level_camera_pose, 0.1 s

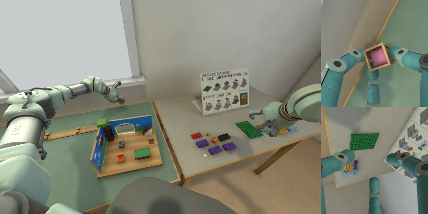R 437 362 356, 22 81 55, -3 -56 83, 49, tips 0 -41 146, 25 15 147, -24 14 147. L -300 486 697, 22 79 57, 94 0 -35, 28, tips 0 31 147, 14 -10 150, -13 -11 149. Base. Camera 591, 0 63 78, 100 0 0
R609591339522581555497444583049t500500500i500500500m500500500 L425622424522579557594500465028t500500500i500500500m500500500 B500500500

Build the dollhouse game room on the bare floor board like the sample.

L430607417532579553585501447013t500489496i499507499m501506499
